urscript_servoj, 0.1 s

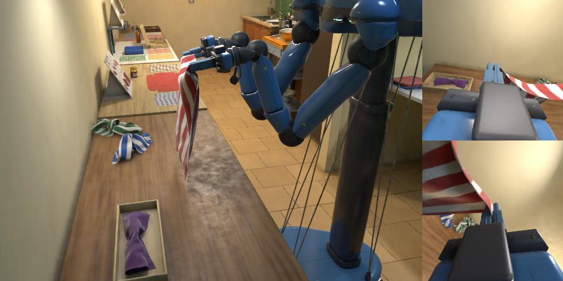R joints -4 24 143 -4 -89 -89, 588 -197 1261, 98 0 -20, 20 0 98, 6. L joints -32 29 132 -32 -84 10, 594 31 1268, 98 0 -18, 0 -100 0, 2. Torso joints 658. Base. Camera 768 1191 1540, -17 -89 -42, -98 20 -2
servoj([-0.0663, 0.4189, 2.4996, -0.0690, -1.5507, -1.5579]) # right
rq_move(238) # right
servoj([-0.5637, 0.4988, 2.3093, -0.5534, -1.4622, 0.1794]) # left
rq_move(248) # left
set_torso([0.658])
set_base([0.000, 0.000, 0.0000])

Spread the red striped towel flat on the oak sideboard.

servoj([-0.0669, 0.4190, 2.4984, -0.0694, -1.5500, -1.5584]) # right
rq_move(255) # right
servoj([-0.5631, 0.4989, 2.3082, -0.5542, -1.4618, 0.1802]) # left
rq_move(255) # left
set_base([-0.059, -0.010, 0.0002])
